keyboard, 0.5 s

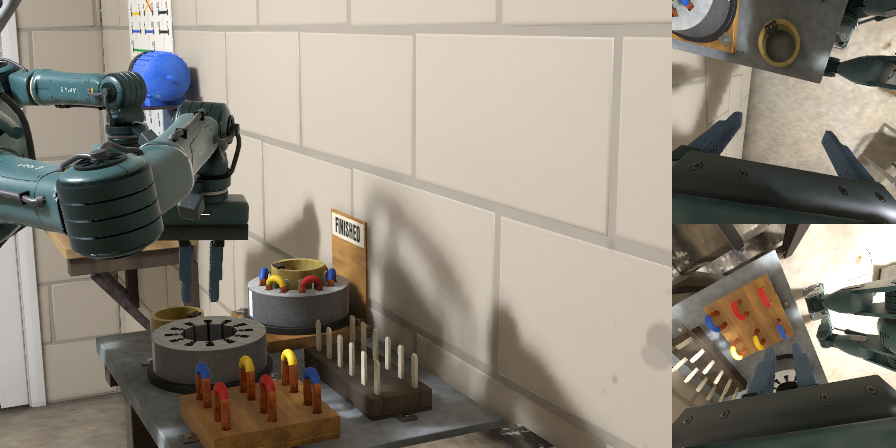R -177 332 1222, -7 99 7, -98 -6 -21, 23. L -357 320 1705, 1 100 2, -92 2 -40, 110. Base. Camera 1367, 0 20 98, 100 2 0

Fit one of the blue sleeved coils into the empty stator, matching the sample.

R> a3 f4 w14 k3 q10 l4
